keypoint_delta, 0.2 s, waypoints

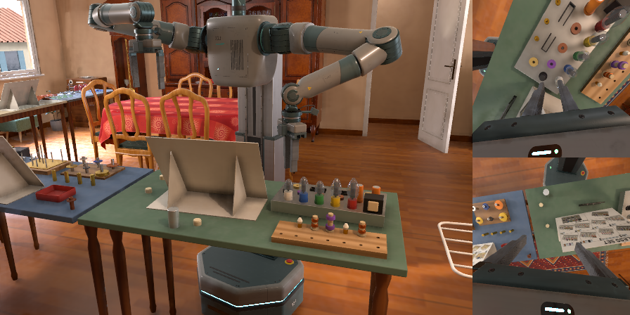R -337 158 1481, 0 100 0, 81 0 -58, 128. L 185 439 1307, 0 100 0, 36 0 -93, 34. Base. Camera 1394, -1 29 96, 100 2 0

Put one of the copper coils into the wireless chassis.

R500500499 L515485436497500500502500501 B500500500
